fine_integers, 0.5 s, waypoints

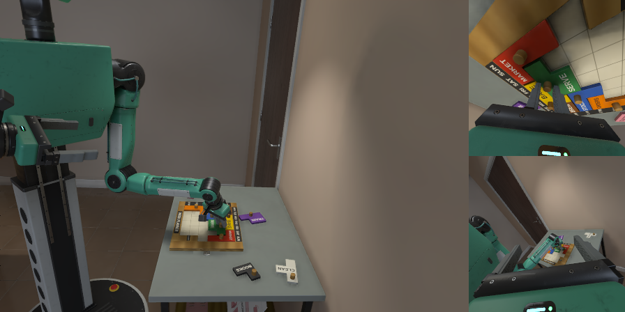R 411 -88 518, 11 98 -17, 94 -16 -30, 110. L 415 439 35, 1 39 -92, -100 2 0, 25. Base. Camera 1020 -366 727, -54 77 -36, 80 60 7
41075,-8818,51838,-15561,-10097,-9836,11000,41535,43908,3540,-19819,20114,4051,2522,0,0,0

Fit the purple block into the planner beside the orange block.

41066,-8826,51846,-15557,-10106,-9847,11000,41579,44172,6303,-19470,20396,3995,2522,-3,-1,0
